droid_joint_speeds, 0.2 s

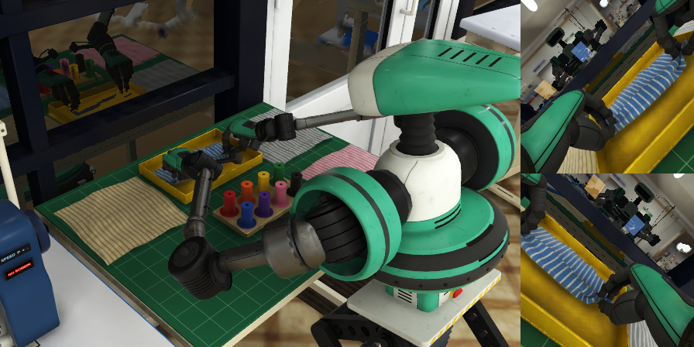R joints 85 36 -92 86 -160 43 -108, 697 -94 832, 39 5 -92, 90 19 39, 0, tips 16 42 123, 25 56 125, 7 58 125, -10 43 56, -22 42 51. L joints 60 33 -58 89 15 -49 45, 686 101 832, 40 -1 -92, -89 22 -39, 0, tips 17 -45 122, 24 -57 124, 5 -56 124, -10 -43 56, -22 -42 51. Torso joints 197. Base. Camera -404 873 1764, 58 -58 -57, -68 -73 4

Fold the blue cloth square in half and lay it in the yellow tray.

[-0.06, 0.06, 0.00, 0.10, -0.11, 0.03, 0.08, 1.00, 0.000, 0.000, 0.000, 0.000, 0.000, 0.000, 0.000, 0.000, 0.000, 0.000, 0.000, 0.000, 0.000, 0.000, 0.000, -0.05, 0.04, -0.02, 0.09, -0.02, -0.04, 0.05, 1.00, 0.000, 0.000, 0.000, 0.000, 0.000, 0.000, 0.000, 0.000, 0.000, 0.000, 0.000, 0.000, 0.000, 0.000, 0.000, -0.001, 0.000, 0.000, 0.00]
